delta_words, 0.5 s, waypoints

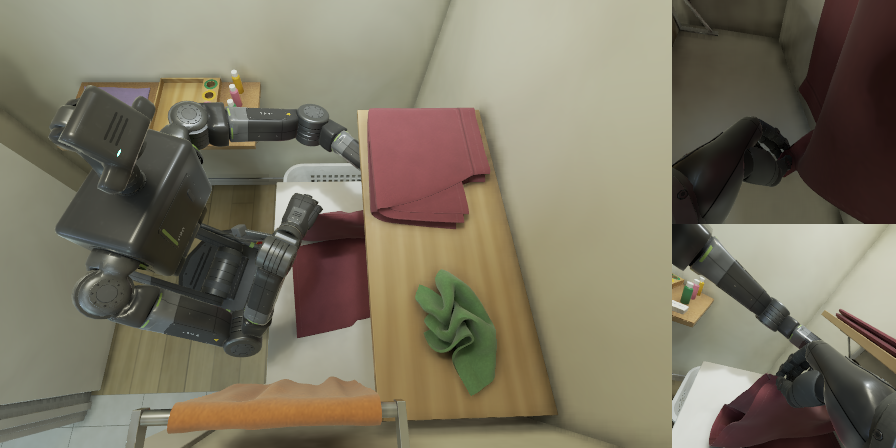R -73 761 359, 7 92 39, 33 -39 86, 0, tips 19 50 120, 22 60 126, 4 51 123, -13 51 122, -28 52 109. L 329 883 381, 65 71 26, -37 0 93, 0, tips 17 -47 121, 23 -62 126, 4 -61 125, -12 -55 122, -28 -57 109. Base. Camera 987, 2 92 39, 100 -3 0

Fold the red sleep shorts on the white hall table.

R down 10 near 30 tipaway 19 tipright 7t501524485i498477490m500496497r500501500l500500500 L near 12 tipaway 0t503475485i498521491m501510496r500499500l500500500 B500500500
